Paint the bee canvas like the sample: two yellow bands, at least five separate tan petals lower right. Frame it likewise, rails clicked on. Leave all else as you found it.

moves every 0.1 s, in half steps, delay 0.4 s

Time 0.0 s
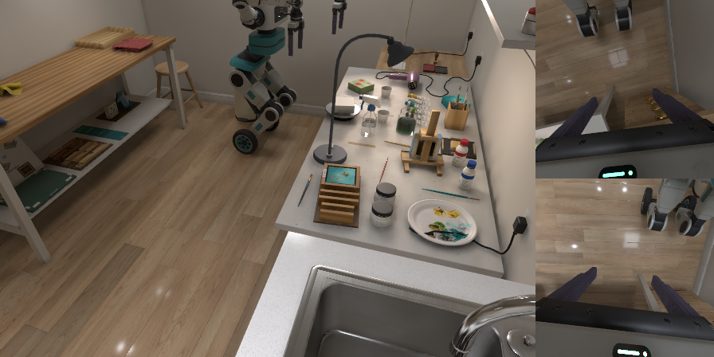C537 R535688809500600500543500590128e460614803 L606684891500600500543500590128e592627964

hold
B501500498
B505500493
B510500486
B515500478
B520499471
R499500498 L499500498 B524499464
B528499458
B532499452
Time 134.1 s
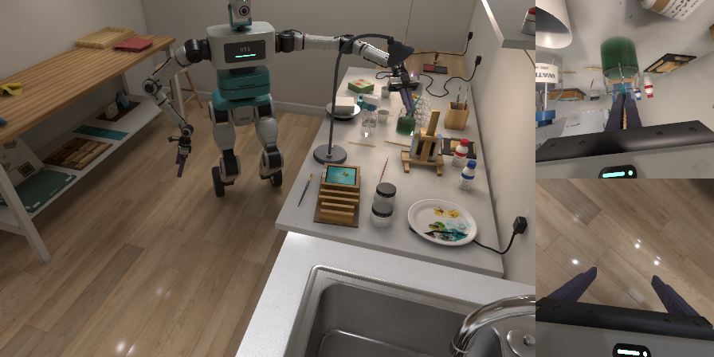C537 R357830719467594491475500597128e341703735 L651696633506544410600500507007e597660750

L500440503
L500460503
L500482500
L500494500
hold
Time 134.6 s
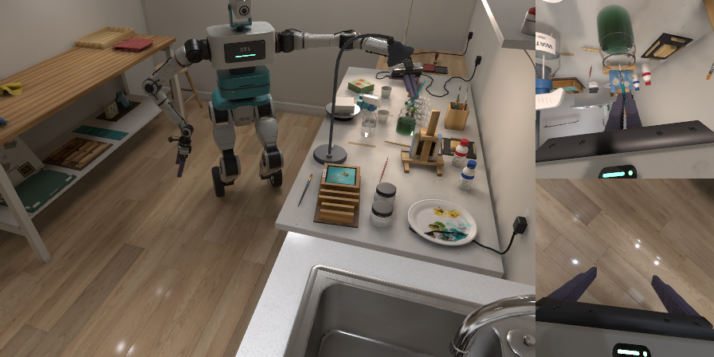C537 R357830719467594491475500597128e341703735 L651679632507544410600500507007e597654748

hold
L482492498501504492500
L462482498505508479500
L436468499510514466500
L414460497514520458500
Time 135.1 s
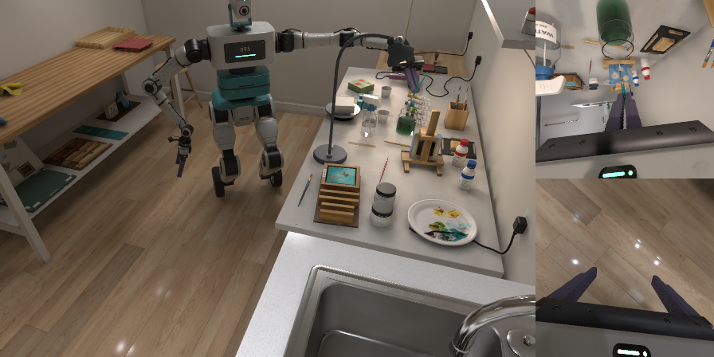C537 R357830719467594491475500597128e341703735 L651673632507544410600500507007e597653748

L404456497515522455500e500478524
L403456498515524452500e498478518
L401454499515524452500
L402458496518526453500
L403470491522530452500
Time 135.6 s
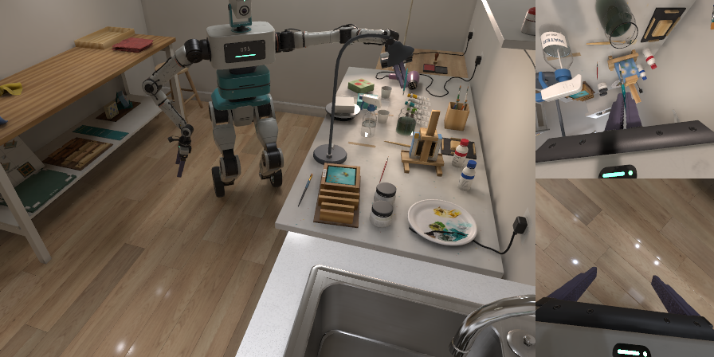C537 R357830719467594491475500597128e341703735 L635666632509549413596472494007e598650755

L404488482526534450500
L406512471530538446500
L406530464537544444500e477452430
L404538462541548444500
L406534464540550447500
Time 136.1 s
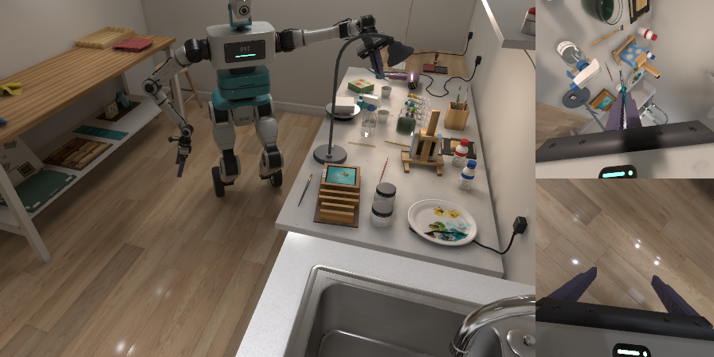C537 R357830719467594491475500597128e341703735 L606655630513560421564434461007e596642753

L405532467541552451500
L403530471544556454500
L403526474543558457500
L403522474541560461500
L402518476542564465500
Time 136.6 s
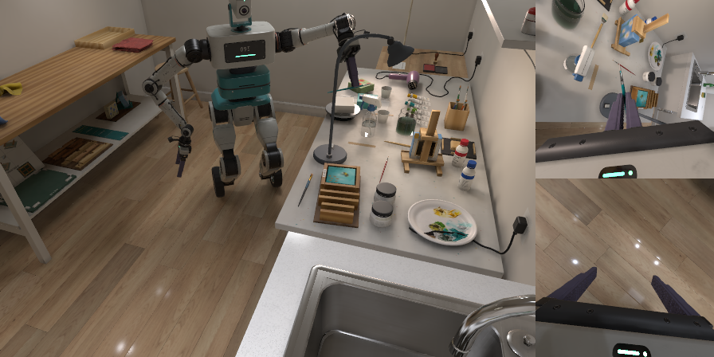C537 R357830719467594491475500597128e341703735 L583663621516577438507437423007e590632736

L401516478544566469500
L400512480545566473500
L404508480541564478500
L425504485531550485500
L451502490520534490500
